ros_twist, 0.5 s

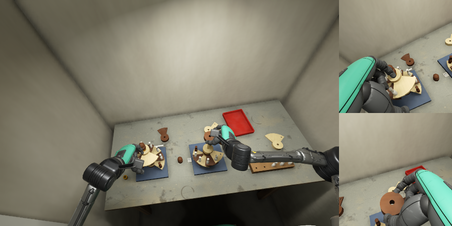R 505 -5 1088, 38 47 -80, 79 -62 0, 27, tips 15 18 124, 15 76 126, 6 45 63, -10 43 56, -22 42 51. L 422 291 1135, 0 -26 -97, -100 1 0, 42, tips 15 -8 124, 15 -86 125, 6 -44 74, -10 -40 66, -22 -39 59. Base. Camera 158 139 1741, 62 2 -79, -11 -99 -12

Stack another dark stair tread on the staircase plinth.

right_twist: {linear: {x: -0.001, y: 0.002, z: -0.053}, angular: {x: -0.04, y: 0.04, z: 0.06}}
right_gripper: {position: 0.012}
right_thumb: {thumb_x: 0.000, thumb_y: 0.000, thumb_z: 0.000}
right_index: {index_x: 0.000, index_y: 0.000, index_z: 0.000}
right_middle: {middle_x: 0.000, middle_y: 0.000, middle_z: 0.000}
right_ring: {ring_x: 0.000, ring_y: 0.000, ring_z: 0.000}
right_little: {little_x: 0.000, little_y: 0.000, little_z: 0.000}
left_twist: {linear: {x: 0.000, y: 0.000, z: 0.000}, angular: {x: 0.00, y: 0.00, z: 0.00}}
left_gripper: {position: 0.042}
left_thumb: {thumb_x: 0.000, thumb_y: 0.000, thumb_z: 0.000}
left_index: {index_x: 0.000, index_y: 0.000, index_z: 0.000}
left_middle: {middle_x: 0.000, middle_y: 0.000, middle_z: 0.000}
left_ring: {ring_x: 0.000, ring_y: 0.000, ring_z: 0.000}
left_little: {little_x: 0.000, little_y: 0.000, little_z: 0.000}
cmd_vel: {linear: {x: 0.000, y: 0.000}, angular: {z: 0.000}}
